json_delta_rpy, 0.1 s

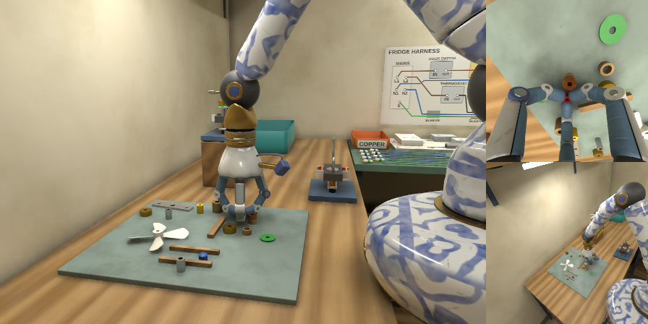R 471 -53 14, 1 -1 -100, 64 77 0, 9, tips 0 -12 131, 11 6 131, -11 6 132. Base. Camera 211 558 290, 37 -90 -24, -92 -38 -1

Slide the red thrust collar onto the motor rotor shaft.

{"arm": {"position": {"x": -3.3, "y": -4.8, "z": 21.8}, "rotation": {"roll": 0.0, "pitch": 0.0, "yaw": -0.5}, "grip": 0.00}}
